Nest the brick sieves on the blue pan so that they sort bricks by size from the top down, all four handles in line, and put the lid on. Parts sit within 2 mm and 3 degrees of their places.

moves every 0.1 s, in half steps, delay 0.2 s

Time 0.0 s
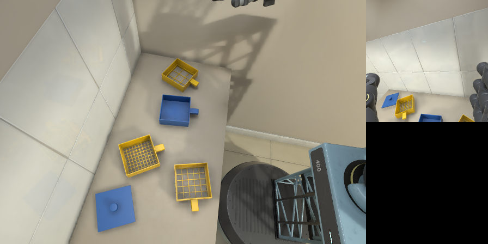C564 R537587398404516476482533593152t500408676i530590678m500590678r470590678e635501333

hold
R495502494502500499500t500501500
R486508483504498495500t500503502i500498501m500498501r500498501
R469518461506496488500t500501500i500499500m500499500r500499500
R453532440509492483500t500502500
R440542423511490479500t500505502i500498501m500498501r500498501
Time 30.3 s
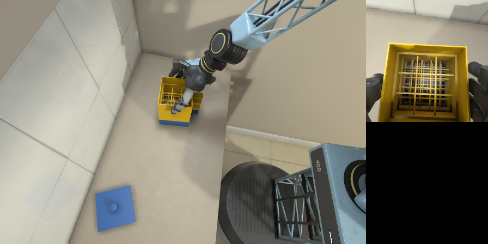C564 R503661361450587503507500600131t500420676i530574678m500575678r470574678e602509335

Rt500501500r500502500
Rt500500501i500508499m500502500r500508499
Rt500495501i500521494m500506501r500521494
Rt500492500i500536486m500509500r500535486
Rt500491500i500535483m500509500r500535483
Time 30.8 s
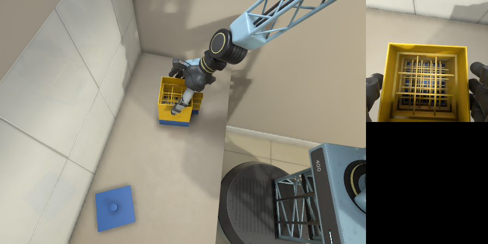C564 R503661361450587503507500600138t500418676i530580678m500579678r470580678e602509335

Ri500526484r500526484
Ri500513490
Rt500499500r500506495
hold
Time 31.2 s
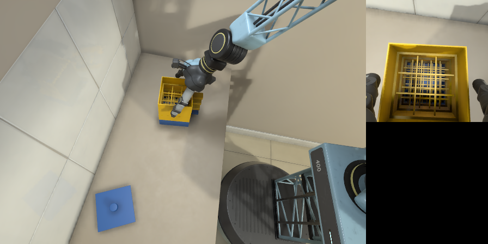C564 R503661361450587503507500600152t500408676i530619662m500590678r470618662e602509335

R500498500t500502500m500498500
R500486500t500505500m500495500
R499468496t500509500m500492500
R487444480t500510499m500490500
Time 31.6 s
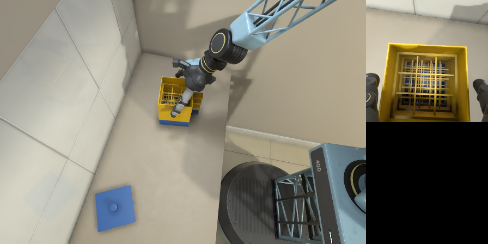C564 R503661361450587503507500600152t500408676i530624657m500589678r470625657e602509335

R472430461500498500500t500510499m500489500
R452438436500496500500t500509499m500489500
R439458416500494500500t500507500m500489500
R432482403500492500500t500506500m500489500
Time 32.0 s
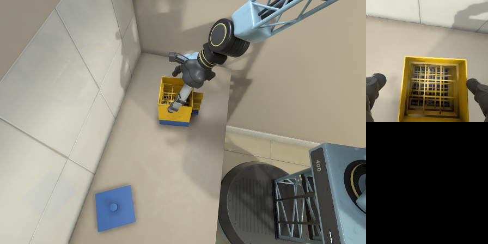C564 R499649355450587503506500600133t500420676i530624657m500576678r470625657e602502324

R430496400500490500500t500506500m500489500
R431508399501490502500t500507500m500489500
R433516400501490502500t500508500m500489500
R434522399501488502500t500508500m500489500
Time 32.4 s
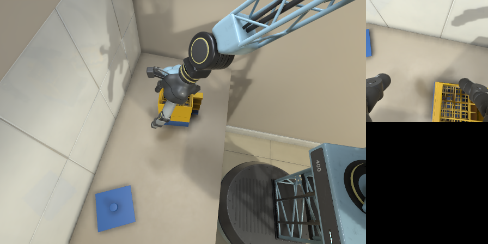C564 R485645334450587500500501600113t500427676i530624657m500563678r470625657e594500311

R434526399500488503500t500509500m500489500
R437532400500490503500t500509500m500488500
R440536400498490501500t500509500m500488500
R443540397498490501500t500509500m500489500
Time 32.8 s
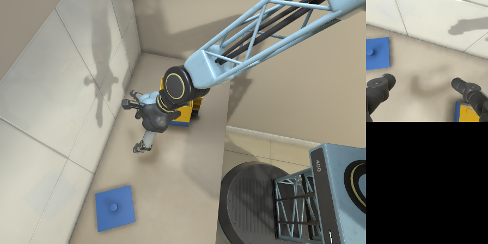C564 R471651312449586496492500600091t500436676i530624657m500550678r470625657e582503304

R447544399501490502500t500509500m500495500
R450548400501490502500t500509500m500496500
R454554396500490503500t500509500
R461560401500490503500t500510500
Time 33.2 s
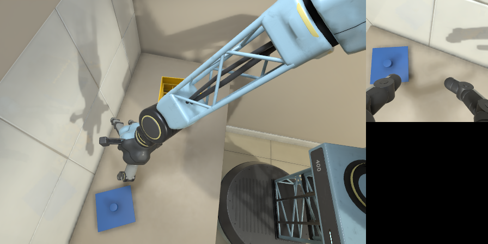C564 R458660290449586492484500599071t500446676i530624657m500540678r470625657e568509297

R472562405500490503500t500511500
R485558415500490503500t500502499i500499501m500494499r500499501
R497554434500492503500t500501499i500501500m500499499r500501500
R504538456t500502500
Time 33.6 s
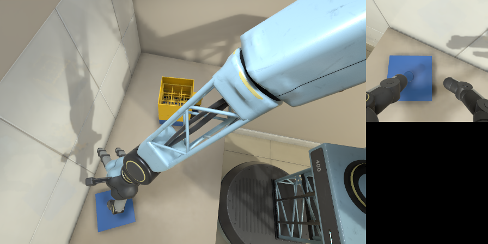C564 R451673269449585488477500597059t500456677i530624657m500538678r470625657e554519291

R506524475498498501500t500503500m500499500r500499500
R504510489t500507499i500495504m500493499r500497503
Rt500502500i500499500m500501501r500501499
Rt500502500r500505496
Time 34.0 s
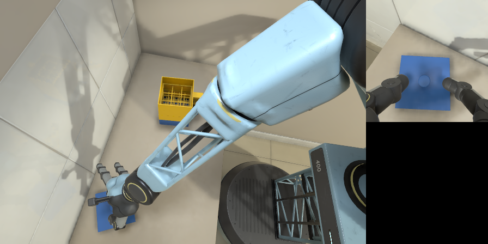C564 R451680260449585486474500597055t500458676i530625657m500536678r470623659e548525291

Ri500503498m500505501r500504496
R500504497t500501500m500498500r500502498
R496520495t500505500m500494500
R494538492
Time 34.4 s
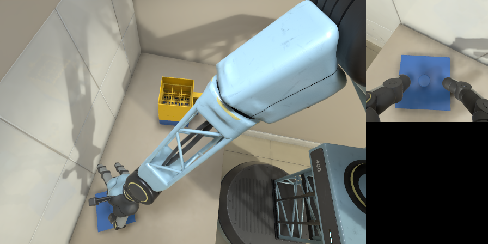C564 R452680260449585486474500597053t500460676i530625656m500537678r470624657e548526292

R495552494t500505500
R498554497t500501500
R500542500t500504499i500499501m500493498r500497502
R501526502t500501500i500501499m500500499r500499500
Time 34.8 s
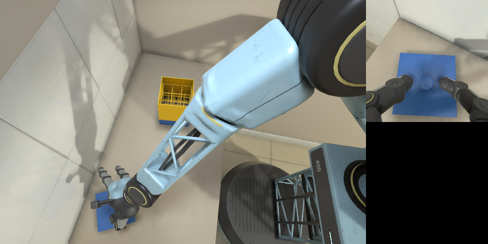C564 R451689259449585486474500596043t500465676i530624658m500531678r470625657e543532294

R501512502t500502500m500501500r500501500
Ri500501499
hold
hold
